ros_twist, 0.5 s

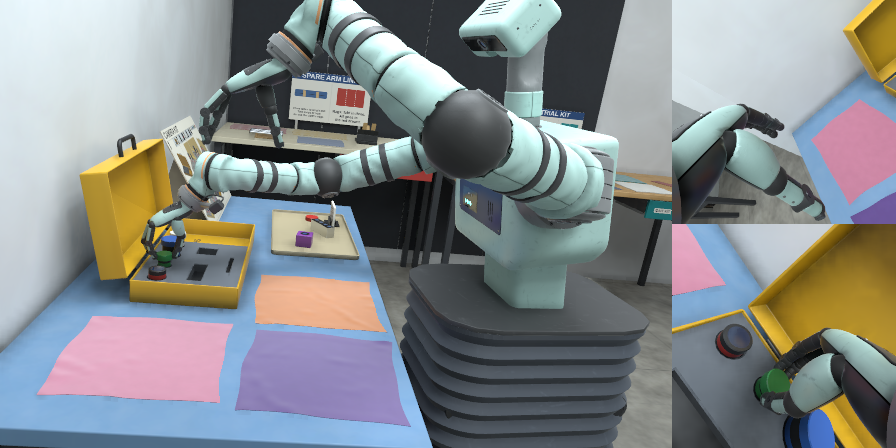R 688 -189 69, 1 -3 -100, 99 11 0, 25, tips 13 19 105, 17 57 105, 3 57 106. L 548 154 372, 0 0 -100, -100 0 0, 81, tips 13 10 103, 18 -89 104, 3 -90 105. Base. Camera 566 955 488, -19 -94 -28, -98 17 11

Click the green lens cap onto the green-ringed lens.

right_twist: {linear: {x: 0.000, y: 0.001, z: -0.001}, angular: {x: 0.00, y: 0.00, z: 0.00}}
right_gripper: {position: 0.011}
right_thumb: {thumb_x: 0.000, thumb_y: 0.000, thumb_z: 0.000}
right_index: {index_x: 0.000, index_y: 0.000, index_z: 0.000}
right_middle: {middle_x: 0.000, middle_y: 0.000, middle_z: 0.000}
left_twist: {linear: {x: -0.001, y: 0.001, z: 0.000}, angular: {x: 0.00, y: 0.00, z: 0.00}}
left_gripper: {position: 0.081}
left_thumb: {thumb_x: 0.000, thumb_y: 0.000, thumb_z: 0.000}
left_index: {index_x: 0.000, index_y: 0.000, index_z: 0.000}
left_middle: {middle_x: 0.000, middle_y: 0.000, middle_z: 0.000}
cmd_vel: {linear: {x: 0.000, y: 0.000}, angular: {z: 0.000}}
